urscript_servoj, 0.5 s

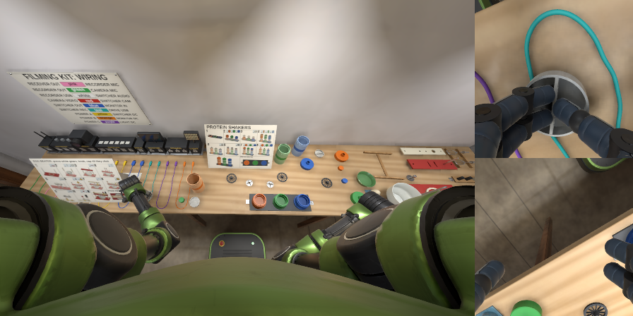R joints 59 -14 125 -34 -89 -126, 191 -520 200, 0 0 -100, 48 88 0, 88, tips 0 -53 145, 12 52 147, -12 52 147. L joints 44 4 78 -15 -50 -153, 388 545 23, -4 -8 -100, 43 90 -9, 0, tips 0 8 145, 12 -7 146, -12 -7 146. Torso joints 815. Base. Camera 99 0 955, 51 0 -86, 0 -100 0
servoj([1.0279, -0.2468, 2.1885, -0.5888, -1.5500, -2.2008]) # right
rq_move(78) # right
set_thumb([0.000, -0.053, 0.145]) # right
set_index([0.012, 0.052, 0.147]) # right
set_middle([-0.012, 0.052, 0.147]) # right
servoj([0.7745, 0.0725, 1.3616, -0.2594, -0.8719, -2.6786]) # left
rq_move(255) # left
set_thumb([0.000, 0.008, 0.145]) # left
set_index([0.012, -0.007, 0.146]) # left
set_middle([-0.012, -0.007, 0.146]) # left
set_torso([0.815])
set_base([0.000, 0.000, 0.0000])

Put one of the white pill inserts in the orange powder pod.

rq_move(76) # right
set_index([0.012, 0.053, 0.147]) # right
servoj([0.6134, -0.1569, 1.7001, -0.2333, -0.9707, -2.7219]) # left
set_thumb([0.000, -0.003, 0.139]) # left
set_index([0.012, 0.003, 0.142]) # left
set_middle([-0.012, 0.003, 0.142]) # left
set_base([0.000, 0.000, 0.0001])
